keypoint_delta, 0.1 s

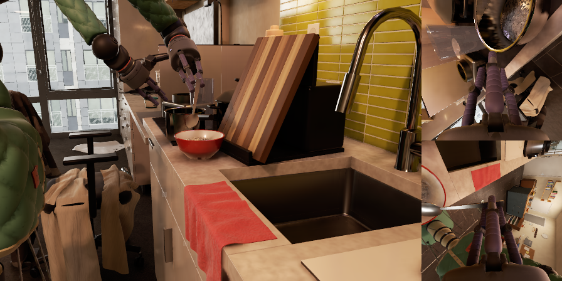R -40 76 903, 28 57 -77, 57 -74 -35, 19. L -172 149 1210, 60 68 42, -11 59 -80, 34. Camera 1205, 0 24 97, 100 0 0

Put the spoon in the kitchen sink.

R517490465480518520459552526 L450460486499501500499502501
